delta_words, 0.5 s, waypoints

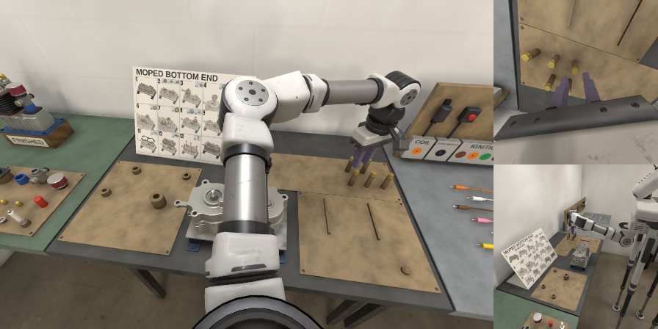R 333 461 469, 0 100 0, -92 0 -38, 27. Base. Camera 1389, 0 71 70, 100 0 0

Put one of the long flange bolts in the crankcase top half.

R right 2 down 31 near 3
